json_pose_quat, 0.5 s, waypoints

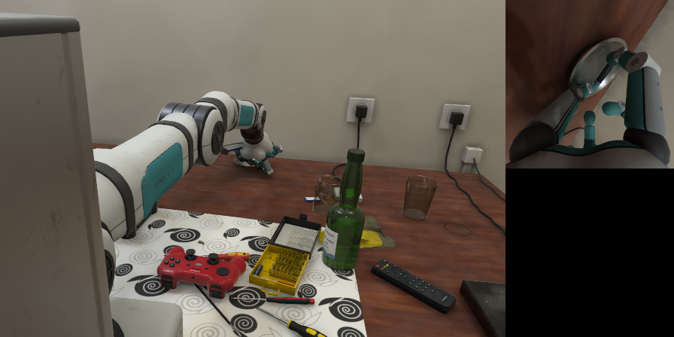R 965 -143 15, 63 -8 -78, 61 -56 55, 22, tips 0 3 145, 52 -19 148, 16 22 108, -16 22 108, -26 -8 108. Camera -200 -212 466, 92 7 -38, 9 -99 5
{"arm": {"position": [0.965, -0.143, 0.015], "rotation": [0.188, 0.839, 0.428, 0.277], "gripper": 0.022, "thumb": [0.000, 0.003, 0.145], "index": [0.052, -0.019, 0.148], "middle": [0.016, 0.022, 0.108], "ring": [-0.016, 0.022, 0.108], "little": [-0.026, -0.008, 0.108]}}

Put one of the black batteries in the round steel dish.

{"arm": {"position": [0.963, -0.143, 0.015], "gripper": 0.021, "thumb": [0.000, -0.001, 0.147], "index": [0.040, -0.015, 0.147]}}
